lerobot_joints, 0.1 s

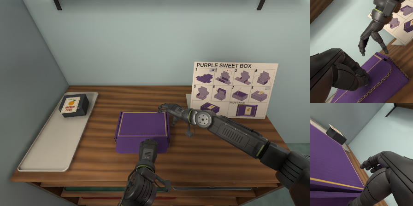R joints 42 39 -64 88 89 -18 -37, 569 -58 943, 29 41 -86, 52 69 50, 81, tips 13 -11 103, 18 82 106, 3 89 105, -10 90 102, -24 88 86. L joints -17 2 -37 121 -48 -42 39, 415 -1 946, 57 -8 -82, -81 12 -58, 0, tips 12 -36 104, 19 -42 106, 3 -43 105, -10 -42 102, -23 -44 92. Torso joints 826. Base. Camera 133 -2 1498, 69 -1 -72, -1 -100 0
{"right_j1.pos": 42.2, "right_j2.pos": 38.7, "right_j3.pos": -63.7, "right_j4.pos": 87.7, "right_j5.pos": 89.2, "right_j6.pos": -18.0, "right_j7.pos": -37.0, "right_grip.pos": 100, "right_thumb_x.pos": 12.7, "right_thumb_y.pos": -10.7, "right_thumb_z.pos": 103.0, "right_index_x.pos": 17.6, "right_index_y.pos": 81.7, "right_index_z.pos": 106.0, "right_middle_x.pos": 3.5, "right_middle_y.pos": 89.4, "right_middle_z.pos": 105.2, "right_ring_x.pos": -10.5, "right_ring_y.pos": 90.1, "right_ring_z.pos": 102.1, "right_little_x.pos": -23.8, "right_little_y.pos": 87.6, "right_little_z.pos": 85.9, "left_j1.pos": -17.4, "left_j2.pos": 2.0, "left_j3.pos": -37.3, "left_j4.pos": 120.6, "left_j5.pos": -48.0, "left_j6.pos": -41.6, "left_j7.pos": 38.9, "left_grip.pos": 0, "left_thumb_x.pos": 11.7, "left_thumb_y.pos": -36.4, "left_thumb_z.pos": 104.3, "left_index_x.pos": 18.7, "left_index_y.pos": -42.3, "left_index_z.pos": 105.6, "left_middle_x.pos": 3.3, "left_middle_y.pos": -42.8, "left_middle_z.pos": 105.2, "left_ring_x.pos": -10.2, "left_ring_y.pos": -42.3, "left_ring_z.pos": 102.3, "left_little_x.pos": -23.0, "left_little_y.pos": -44.2, "left_little_z.pos": 92.0, "t1.pos": 826.3, "forward.pos": 0.0, "left.pos": 0.0, "turn_left.pos": 0.0}

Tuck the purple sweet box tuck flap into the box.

{"right_j1.pos": 52.4, "right_j2.pos": 30.7, "right_j3.pos": -67.8, "right_j4.pos": 74.8, "right_j5.pos": 81.2, "right_j6.pos": -26.6, "right_j7.pos": -26.0, "right_grip.pos": 100, "right_thumb_x.pos": 13.2, "right_thumb_y.pos": -10.6, "right_thumb_z.pos": 103.4, "right_index_x.pos": 17.4, "right_index_y.pos": 88.2, "right_index_z.pos": 104.4, "right_middle_x.pos": 3.5, "right_middle_y.pos": 89.7, "right_middle_z.pos": 104.9, "right_ring_x.pos": -10.4, "right_ring_y.pos": 90.2, "right_ring_z.pos": 102.1, "right_little_x.pos": -23.9, "right_little_y.pos": 87.7, "right_little_z.pos": 85.9, "left_j1.pos": -17.3, "left_j2.pos": 3.3, "left_j3.pos": -37.8, "left_j4.pos": 118.6, "left_j5.pos": -50.2, "left_j6.pos": -40.5, "left_j7.pos": 42.9, "left_grip.pos": 0, "left_thumb_x.pos": 12.7, "left_thumb_y.pos": -39.4, "left_thumb_z.pos": 103.4, "left_index_x.pos": 18.4, "left_index_y.pos": -41.0, "left_index_z.pos": 105.1, "left_middle_x.pos": 3.2, "left_middle_y.pos": -42.2, "left_middle_z.pos": 104.7, "left_ring_x.pos": -10.2, "left_ring_y.pos": -42.3, "left_ring_z.pos": 102.3, "left_little_x.pos": -23.1, "left_little_y.pos": -44.2, "left_little_z.pos": 92.0, "t1.pos": 826.1, "forward.pos": -0.1, "left.pos": -0.1, "turn_left.pos": 0.0}
